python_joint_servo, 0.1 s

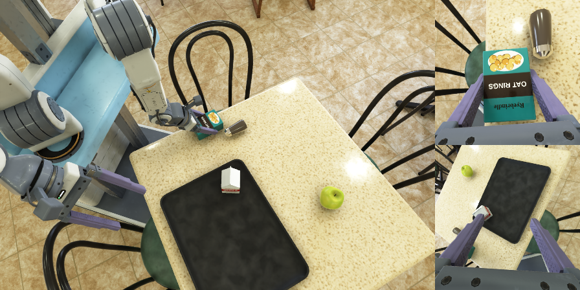R joints 45 -14 146 53 38 125, 561 -300 1058, 59 10 -80, -37 -85 -38, 80. L joints -44 57 134 -104 37 18, 576 97 751, 41 43 -81, 73 -69 0, 69. Torso joints 692. Camera 799 -353 1569, -18 41 -89, 95 30 -6
right.servo_j([0.791, -0.248, 2.542, 0.920, 0.664, 2.174])
right.gripper.move(0.080)
left.servo_j([-0.772, 1.000, 2.332, -1.812, 0.653, 0.319])
left.gripper.move(0.069)
torso.move(0.692)

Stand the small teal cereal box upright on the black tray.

left.servo_j([-0.772, 0.958, 2.352, -1.784, 0.649, 0.284])
left.gripper.move(0.064)
